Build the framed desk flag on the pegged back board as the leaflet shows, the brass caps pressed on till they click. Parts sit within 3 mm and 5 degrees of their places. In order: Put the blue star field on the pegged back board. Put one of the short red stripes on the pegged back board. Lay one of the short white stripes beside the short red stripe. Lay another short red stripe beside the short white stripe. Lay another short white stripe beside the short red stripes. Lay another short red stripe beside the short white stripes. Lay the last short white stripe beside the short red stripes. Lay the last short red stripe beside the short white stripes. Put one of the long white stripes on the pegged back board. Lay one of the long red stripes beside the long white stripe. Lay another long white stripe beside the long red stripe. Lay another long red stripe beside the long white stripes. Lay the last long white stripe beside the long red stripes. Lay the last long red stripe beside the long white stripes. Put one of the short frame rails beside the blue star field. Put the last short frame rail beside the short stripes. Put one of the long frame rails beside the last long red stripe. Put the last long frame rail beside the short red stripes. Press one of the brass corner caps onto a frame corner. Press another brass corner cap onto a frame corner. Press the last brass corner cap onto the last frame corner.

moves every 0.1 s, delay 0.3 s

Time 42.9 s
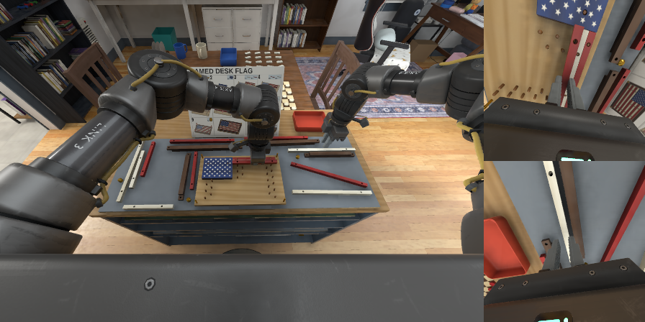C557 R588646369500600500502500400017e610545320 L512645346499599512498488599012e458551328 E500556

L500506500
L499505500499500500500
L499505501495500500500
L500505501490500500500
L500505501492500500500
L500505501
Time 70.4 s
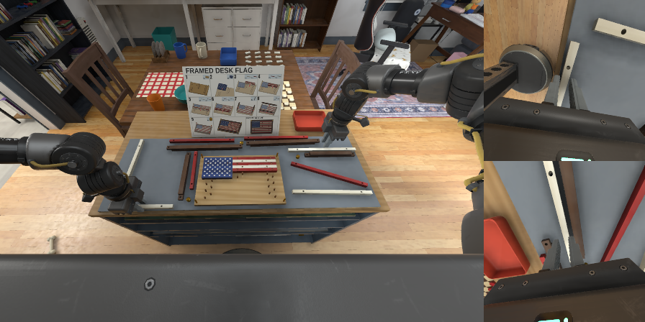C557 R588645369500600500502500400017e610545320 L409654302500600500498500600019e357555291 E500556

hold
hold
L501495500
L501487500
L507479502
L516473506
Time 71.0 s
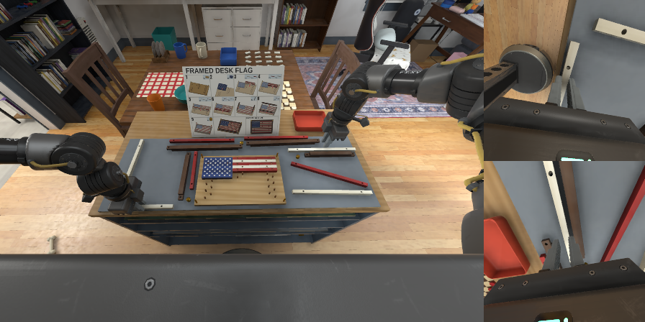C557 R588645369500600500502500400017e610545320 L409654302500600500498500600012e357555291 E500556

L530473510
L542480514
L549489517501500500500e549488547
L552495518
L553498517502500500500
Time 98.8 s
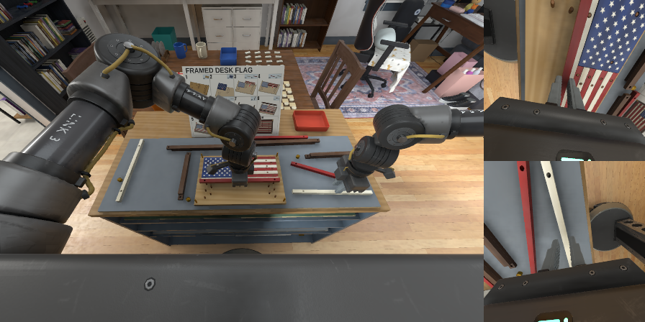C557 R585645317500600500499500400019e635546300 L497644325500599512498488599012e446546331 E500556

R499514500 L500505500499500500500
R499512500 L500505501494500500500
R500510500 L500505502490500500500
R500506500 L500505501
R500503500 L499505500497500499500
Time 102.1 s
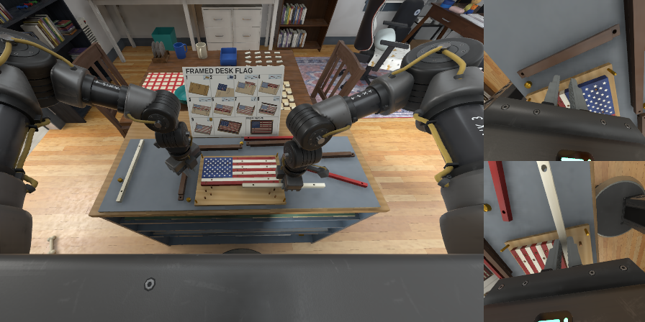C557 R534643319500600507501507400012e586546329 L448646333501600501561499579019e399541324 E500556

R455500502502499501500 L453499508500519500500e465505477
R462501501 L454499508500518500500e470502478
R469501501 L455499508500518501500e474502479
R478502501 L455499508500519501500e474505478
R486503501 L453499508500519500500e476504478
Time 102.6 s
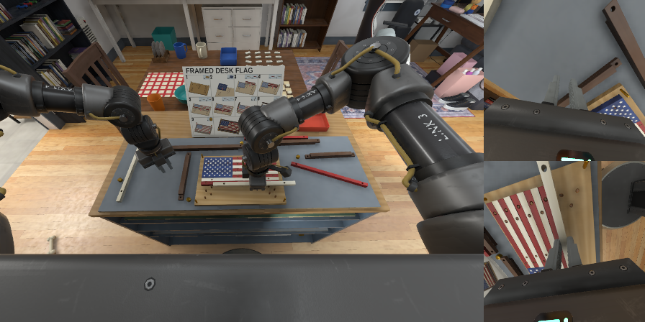C557 R508643321500599511502511401012e559547331 L423646338501600501584499554019e378543313 E500556

R493502500 L455499508500518500500e482500482
L458500507500517501500
L464499507500515501500
L471499505500512500500
L478500504500509500500e495504494
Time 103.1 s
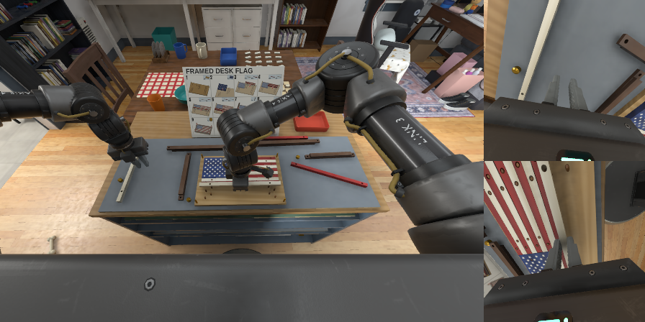C557 R497644321499599512502512401012e549549330 L399645342501600500597499524019e366544302 E500556

L485500503500506501500e495507495
L492500501500503501500e497505497
R500500500
L500499500
hold
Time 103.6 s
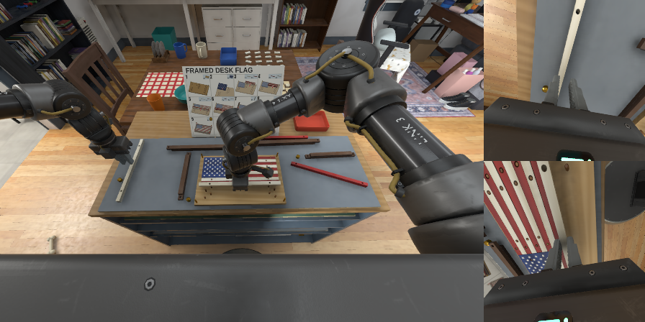C557 R497644321499599512502512401012e549548330 L385645344500600500600500504019e361545297 E500556

L500500500
hold
hold
hold
hold
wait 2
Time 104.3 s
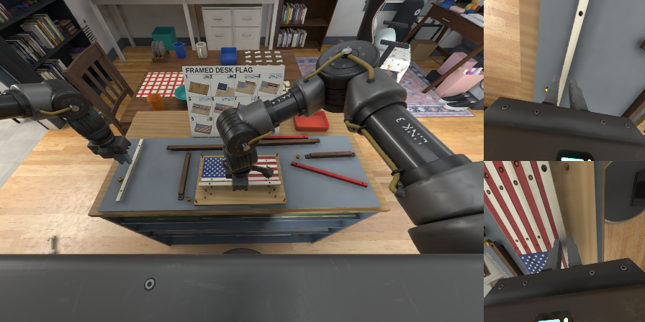C557 R497644321499599512502512401012e549548330 L384645345500600500600500503019e361545297 E500556

L501499500
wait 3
R501502500500501500500
R501505500500502500500
R501505500500501500500
R500503500500499500500
R500503500
R500503500499499500500
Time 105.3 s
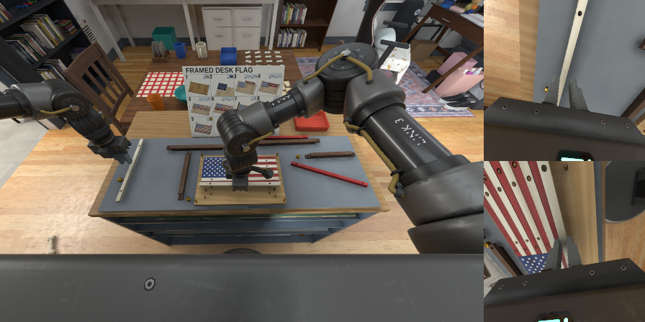C557 R497645321499599512501512401012e549549330 L384644345500600500600500503019e361545297 E500556

R500504500495500500500
R500505501490500500500
R500505501
R500505501497500501500
R500503500
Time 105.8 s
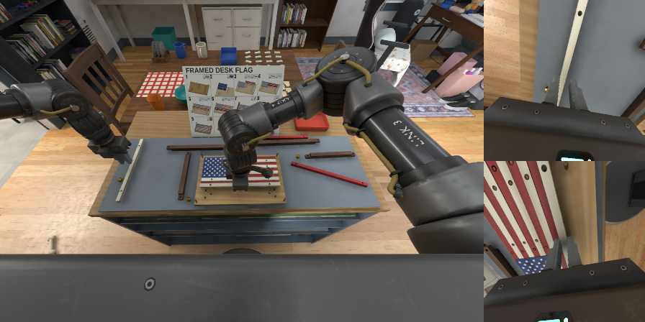C557 R497647321500600507502507400012e549551331 L384644345500600500600500503019e361545297 E500556

L500500499
hold
hold
hold
R500500500500500499510
R500500500500500499507
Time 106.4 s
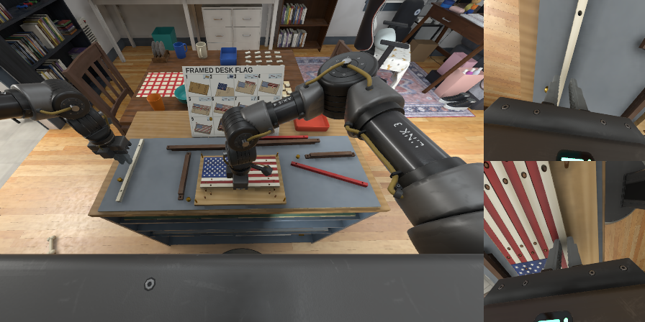C557 R497649321499600502502502400012e551553331 L384644345500600500600500503019e361545297 E500556

R500500500500500500500
hold
R502497501
R504492504
R509491514
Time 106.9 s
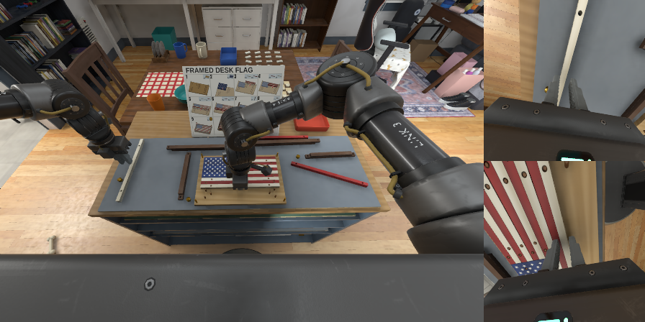C557 R497649322500600502502502400019e551553331 L384645345500600500600500503019e361545297 E500556

R517493526e518488502
R524496537
R528498543
R530500546
R531499548500500500500
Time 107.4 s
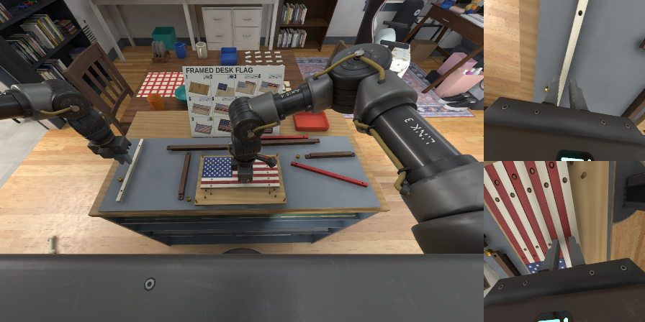C557 R502646329500600502502502400019e556550331 L384645345500600500600500503019e361545297 E500556

R531499548
R531499547500500500500
R530499546499500500500e506498500
R531499547e500498500
R529499545e495499500
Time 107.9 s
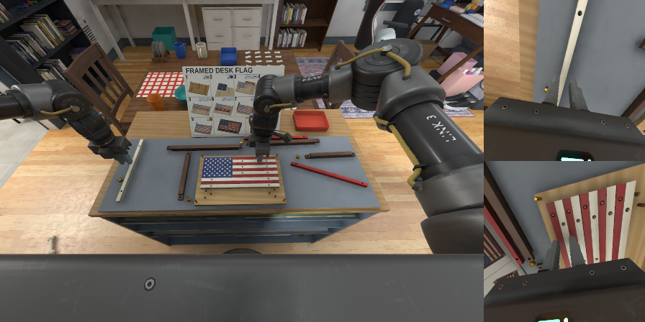C557 R518645353500600501502501400019e567548332 L384645345500600500600500503019e361545297 E500556

R527500542
R523499536
R520500530
R514500522
R509500515
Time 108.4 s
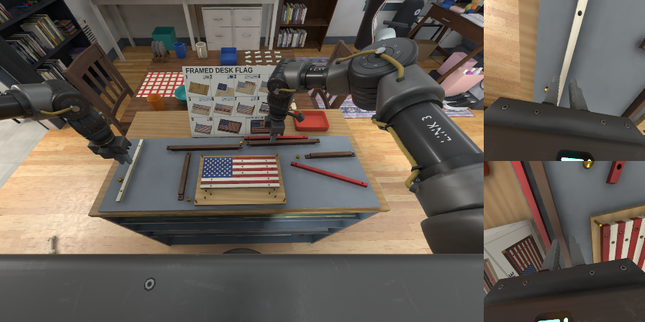C557 R533645377499600500502500400019e567548332 L384645345500600500600500503019e361545297 E500556

R505500509
hold
hold
hold
hold
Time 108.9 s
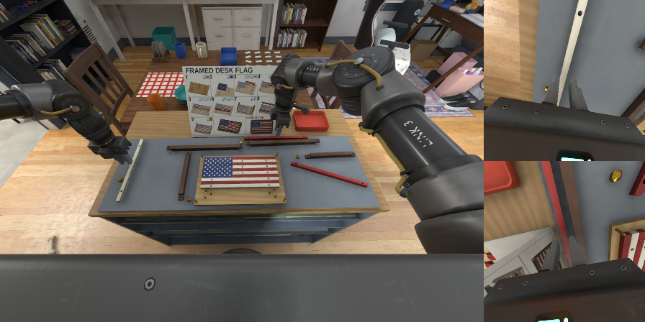C557 R539645386499600500502500400019e561551332 L384645345500600500600500503019e361545297 E500556

hold
R500505500
R500511500
R500515499
R500514499e496515500
R501512500
R501510500
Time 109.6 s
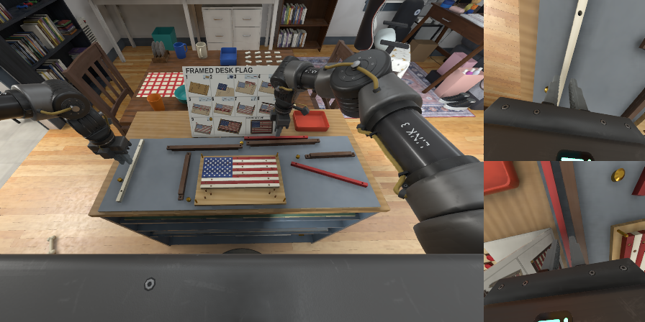C557 R539647386500600500502500400019e560553332 L384645345500600500600500503019e361545297 E500556

R500507500
R500503500
hold
hold
hold
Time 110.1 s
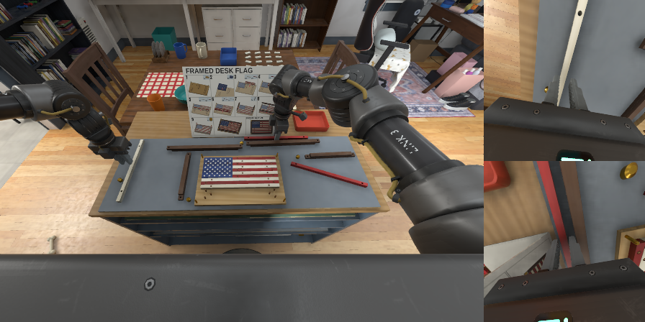C557 R539654386500600500502500400019e558559331 L384645345500600500600500503019e361545297 E500556

R500500500500500500481
hold
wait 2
R500496500
R500488500
R498478495
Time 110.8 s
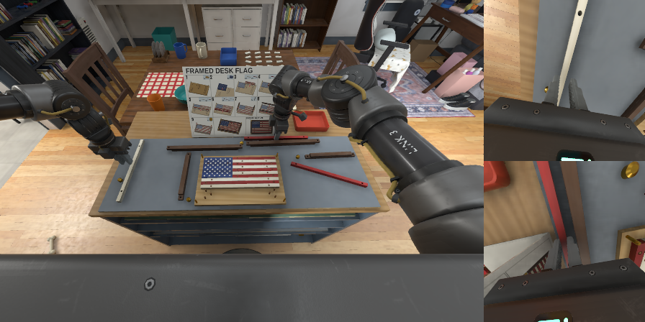C557 R539654386500600500502500400012e558559331 L384645345500600500600500503019e361545297 E500556

R493470487
R486471475
R479479463500500500500
R474489455501500500500
R471495452502500500500e514491499
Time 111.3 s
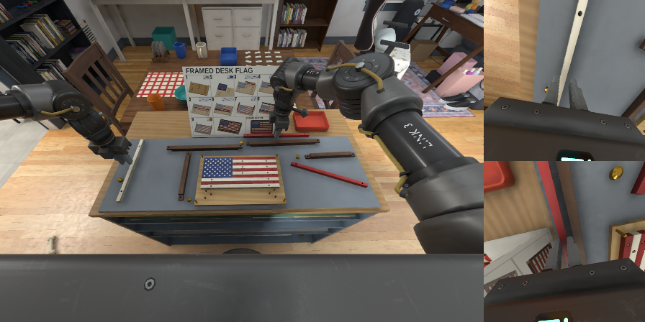C557 R537646383500600501502501400012e563552331 L384645344500600500600500503019e361545297 E500556

R471499452502500500500
R470500452503500500500
R470501452503500500500
R471501452503500500500
R471500452502500500500e479501501
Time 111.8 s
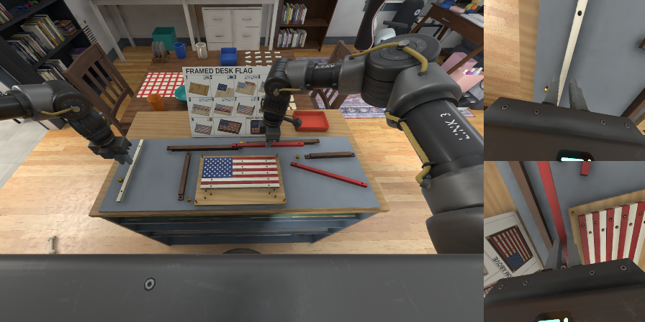C557 R524640362500600504502504400012e572546331 L384645345500600500600500503019e361545297 E500556

R471500452502500501500e471492500
R472500454502500500500e465490499
R473502456502500500500e463495498
R477505462
R482507470
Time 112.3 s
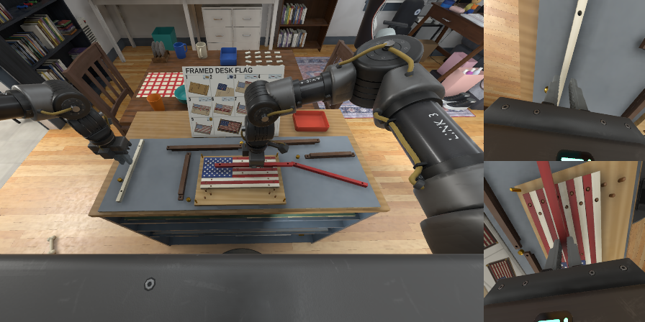C557 R509640337500599510502510401012e564545332 L384645344500600500600500503019e361545297 E500556

R488509479
R493509488
R497507494
hold
hold
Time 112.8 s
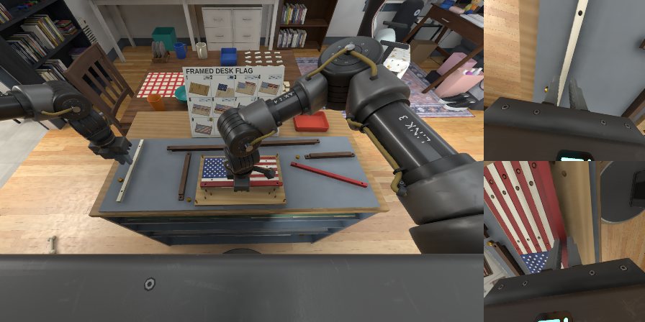C557 R498643319500599512502512401012e548547330 L384645345500600500600500503019e361546297 E500556

hold
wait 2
R501502500 L500506500
R501504500 L500512500
R500506501 L500514500
R500506501499500500500 L500513500
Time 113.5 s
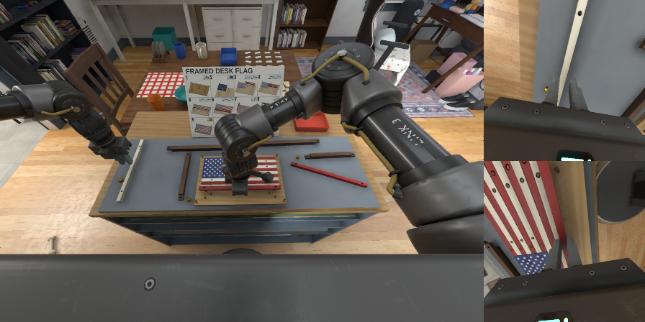C557 R497645317500599512502512401012e547549330 L384645345500600500600500503019e361546297 E500556

R500505500494500500500 L500512500
R500505501491500500500 L500510500
R500505501493500500500 L500506500
R501505501497500500500 L500503500
R500503500 L500501500
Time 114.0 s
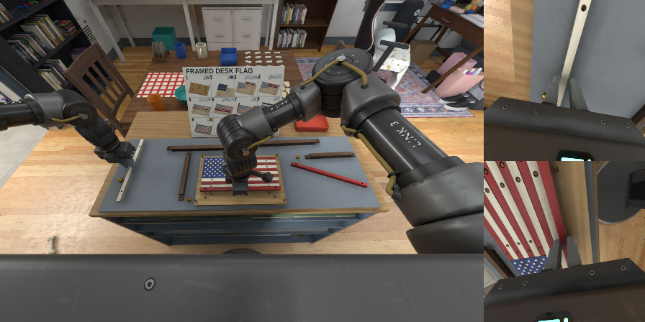C557 R497648318500600506502506400012e548551330 L384652345500600500600500503019e362549299 E500556

R500501500
hold
hold
hold
R500500500500500500510 L500500500500501500481
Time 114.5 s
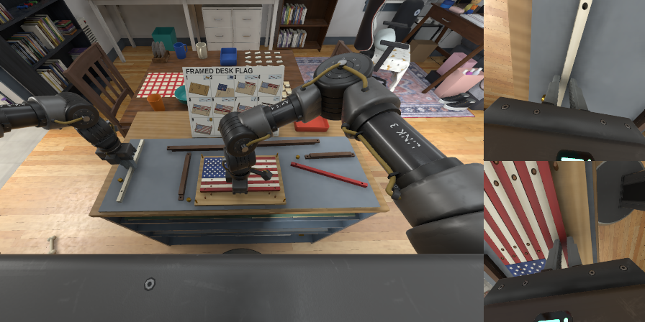C557 R497650318500600502502502400012e550553331 L384654345500600500600500503019e363550299 E500556

R500500500500500500507
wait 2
R501499500 L500498500
R505495501 L501491500
R511491502 L503483499500498500500
R524491505500501500500 L511474496501495500500
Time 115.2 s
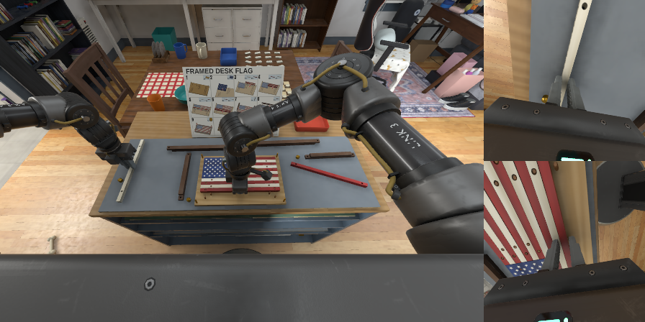C557 R497650318500600502502502400019e550553331 L384654345500600500600500502012e362550299 E500556

R539495508500502500500 L522468493501492500500
R551498510500504500500e550493502 L535471491501487500500
R556499511499506500500e555493499 L543480489500484500500
R556499512499507500500e557495495 L545490489500483500500
R556500512500508500500e556497491 L545497489501482499500
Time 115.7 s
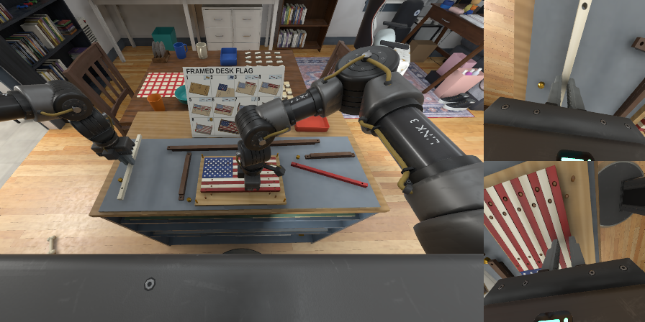C557 R510646321500600502500502400019e560551332 L390642343500600502599500511012e361546297 E500556

R555500512500509500500e557496488 L545500487501482499500
R555499512499510500500 L544499487501482499500
R556499511499510500500 L545500487501482499500
R557500511500510500500 L546501487501482499500
R556499512500509500500 L546500488501482499500e532501524
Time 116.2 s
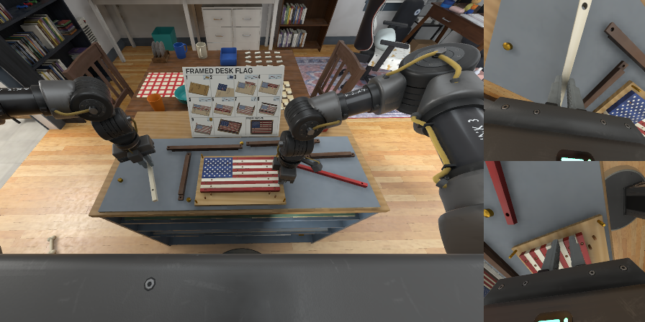C557 R538646327500600501486501401019e589549328 L413639337500600503591499541012e367545303 E500556

R556500512500508499500e543495475 L545500488501482499500e534500524
R553500511499506499500e536495476 L544499488502482499500e535501523
R549498511500505500500e531496476 L545499487502482499500e541500524
R540499508500504500500 L544500487501482499500e547491523
R532500507 L544500488501482498500e548491520
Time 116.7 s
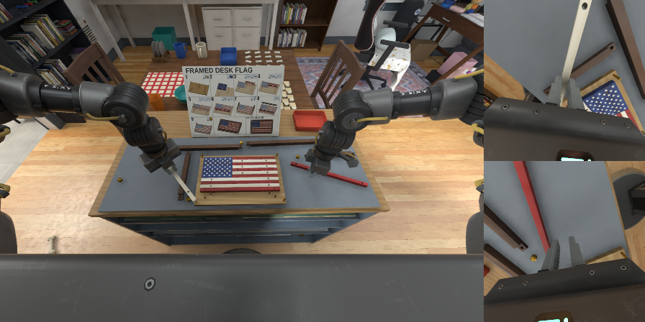C557 R567645333500600500470500405019e615546317 L437638330500600505573497568012e381544315 E500556

R523500505 L544500488501482498500
R514500503 L545500488501482498500
R506499501 L545500488501483498500e553500512
R502499500 L545500487501482498500e557491509
L545499487502482498500e556491506
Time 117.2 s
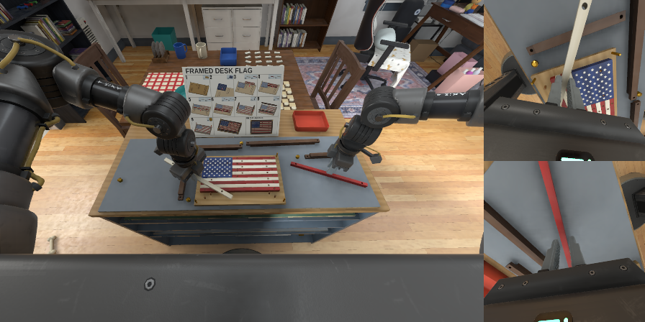C557 R585645337500600500466500406019e627545307 L460639324500600508547493588012e404543326 E500556

L545499488502482498500e553497503
L542503488501484498500e549504500
L538505489501485498500
L531508491501487498500
L525510493501490498500
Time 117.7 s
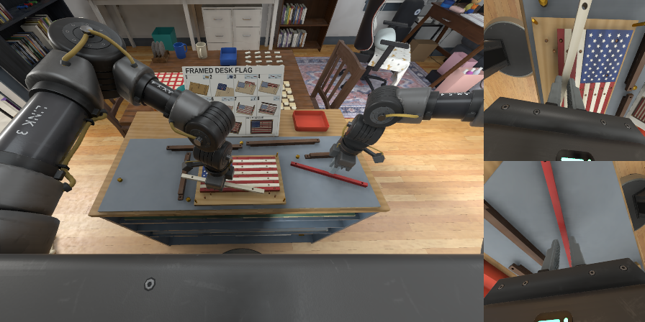C557 R586645337500600500466500406019e628545306 L484638318500599511517489598012e432540331 E500556

L516511496501494499500
L508510498500497499500
hold
L500502500500500500500
hold
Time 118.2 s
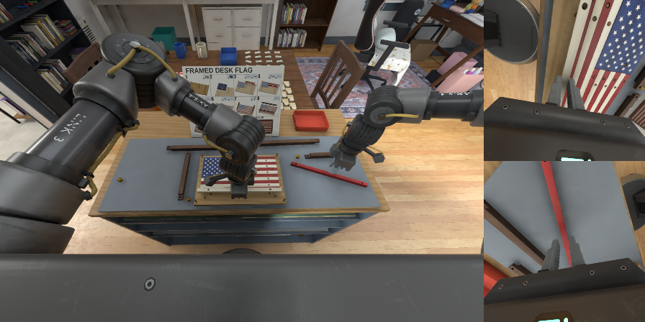C557 R586645337500600500466500406019e628545306 L497643314500599512499488599012e449545330 E500556

R500500500
hold
hold
hold
hold
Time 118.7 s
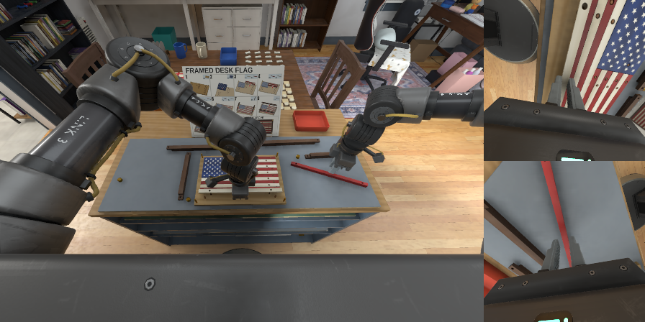C557 R586645337500600500466500406019e629545306 L498644314500599512498488599012e450547330 E500556

hold
L499500499
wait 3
R500506500 L500502500500498500500
R500512500 L500504500
R500514500 L500505500
R500514500 L500503500500501500500
R500512500 L500502500
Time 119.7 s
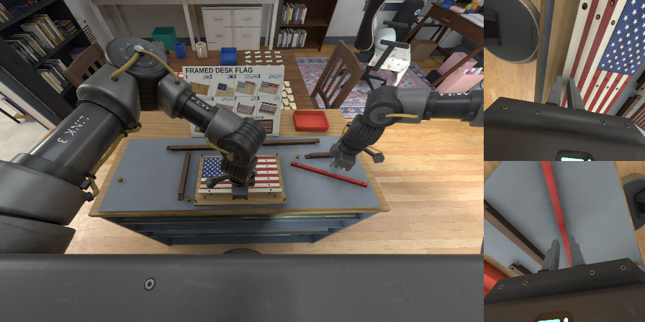C557 R586646337500600500466500406019e629545306 L497644314500599512497488599012e450547330 E500556

R500510500 L500503500499501500500
R499506500 L500504500494500500500
R499503500 L500505501490500500500
L500505501492500499500
R500500500 L499505501
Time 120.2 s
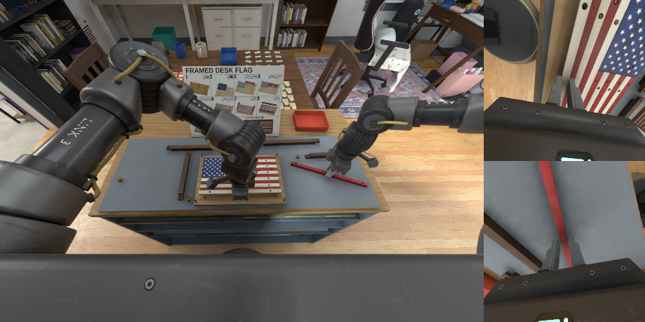C557 R586653337500600500466500406019e628550307 L497646314500599511498489599012e450549330 E500556

hold
L500501500
hold
hold
hold
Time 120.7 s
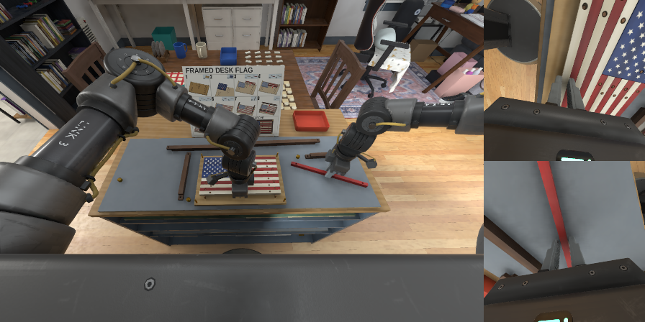C557 R586653337500600500466500406019e628550307 L497649315501600502498498600012e446552331 E500556

R500500500500500500481 L500500500500500500512
hold
hold
hold
R499495500 L499497500500501500500
R499487499 L497493501500502500500
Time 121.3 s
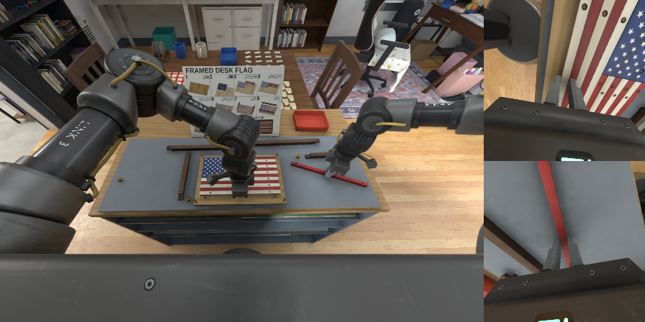C557 R586653337500600500466500406013e627550308 L497649315500600502498498600023e446552331 E500556

R493478497 L493491504500505500500
R482471494e493481505 L487493507500510500500
R467472491500498500500e485481512 L481496510500514500500
R455480487501497500500e477487518 L477498513500517500500
R448489485501495500500 L475499514500518500500
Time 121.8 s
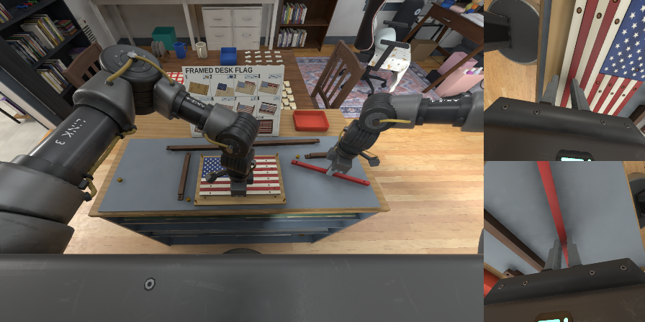C557 R585649337500600500466500406012e628548307 L496647315500600502501498600024e444550331 E500556

R446495484502494500500 L476499514500519500500
R446499484502493500500 L477499514500519500500
R446500483502491500500 L477499514500519501500e479491499
R446500483503490500500 L476499514500518500500
R445499483503490500500e441500522 L476499514500518500500
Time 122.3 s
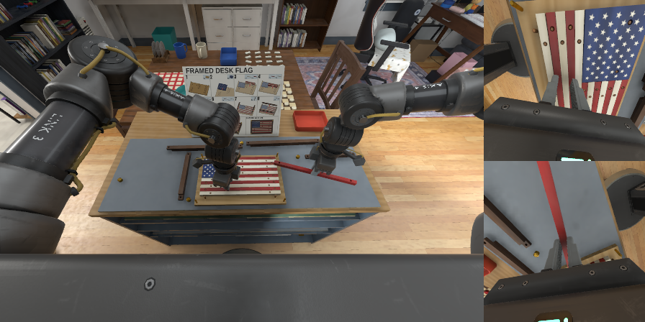C557 R563640330500600503472503404012e615542316 L485646322501600502531498595024e433546331 E500556

R445500484503491500500e438498519 L476499513500518500500
R444499484503491499500 L476499513500519501500
R445499484503491500500 L476498514500519500500
R445500483502492500500 L477499514500519500500
R448500484502494500500e435491500 L476499514500518500500
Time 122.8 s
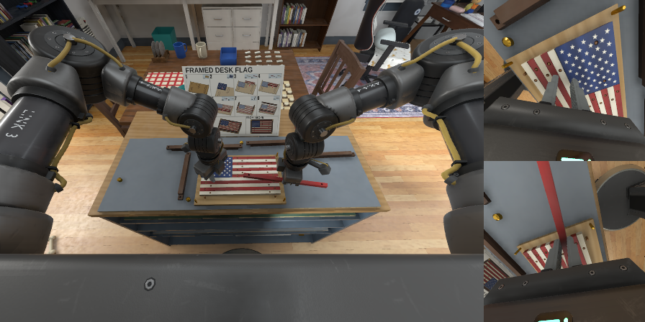C557 R535639322500600508488508401012e587542329 L473645329501600501561499580024e421543330 E500556

R451501485502496500500e436487495 L477499513500518501500
R458502487501497500500 L476499514500519500500
R468505490500498500500 L476499514500519500500
R480508494 L477498514500518500500
R492511497 L478499514500518501500e487491495
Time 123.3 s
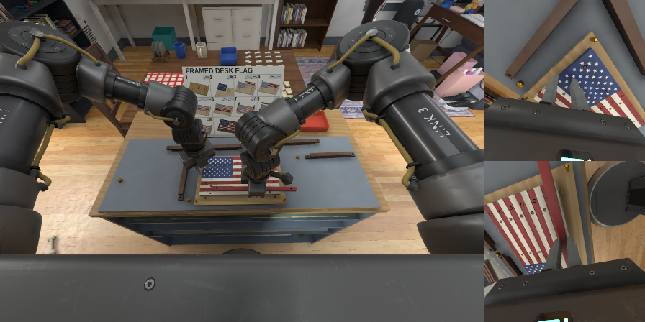C557 R507640313500599512500512401012e553541330 L460645336501600501584499555024e411540328 E500556

R499509500 L478499513500518501500e487494495
L479498513500517501500e485502495
L482499511500515500500e485504495
L484500508500512500500e489502496
L488500506500509500500
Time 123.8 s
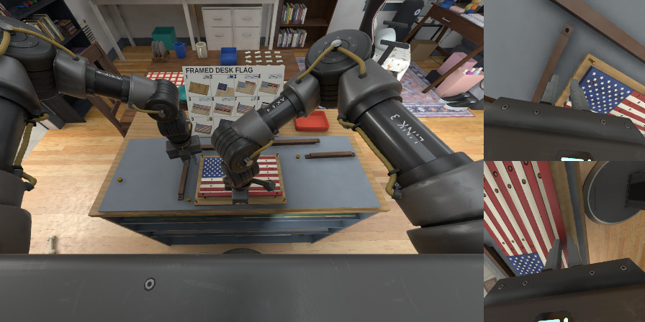C557 R497644310500599512502512401012e542544329 L448644343500600500597500524024e403537325 E500556

L493499505500506500500
L497499503500503500500
L499499501
hold
hold
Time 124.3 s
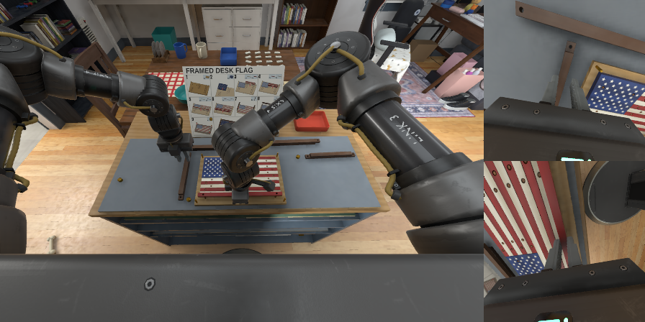C557 R497644311500599512502512401012e542545329 L441644348500600500600500504024e397538323 E500556

hold
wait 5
R500502499 L501506500
R501505499 L501512500
R501506500 L500515499
R500506501499500500500 L499514500
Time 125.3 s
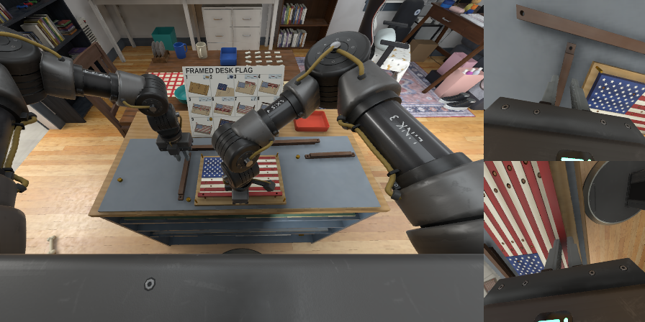C557 R497644311499599512502512401012e542545329 L440644348500600500600500503024e397538323 E500556

R500506501495500500500 L500512500
R500505501490500500500 L501510500e501511501
R500505501492500500500 L501507500e499511500
R500505501 Le497508499
R500504500
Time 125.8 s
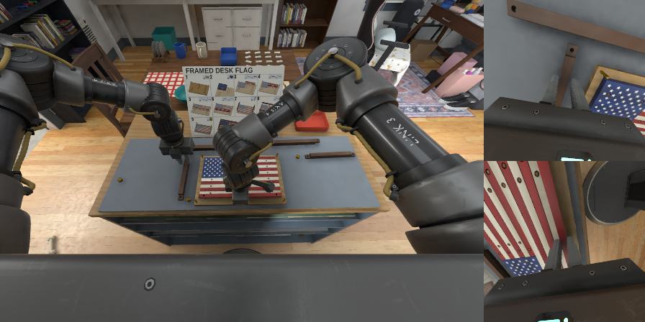C557 R497647311500599511502511401012e543547329 L440650348500600500600500503024e398543324 E500556

L499500499
R500500500
hold
hold
R500500500500500500512 L500500500500500501476
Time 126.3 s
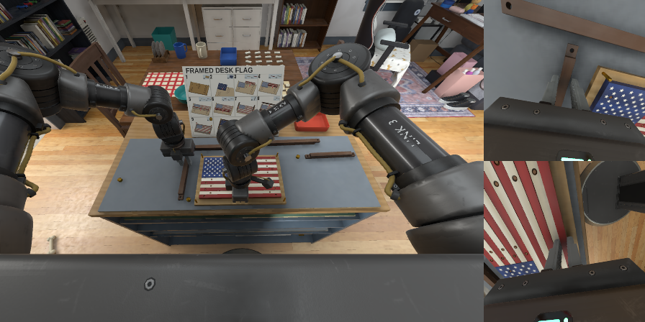C557 R498649311500600502502502400012e546549330 L441652348500600500600500503024e397546324 E500556

hold
hold
hold
R502497501 L501496500
R505492502 L501489500
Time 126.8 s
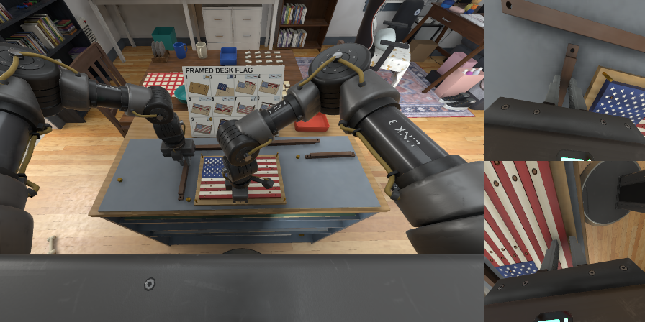C557 R497649311500600502502502400024e546549330 L441652348499600500600501503017e398546324 E500556

R514491506 L504480499
R527493512 L510472496
R538496517 L519473493500501500500
R546498521e547493502 L529481490
R550500522e552491500 L531490489
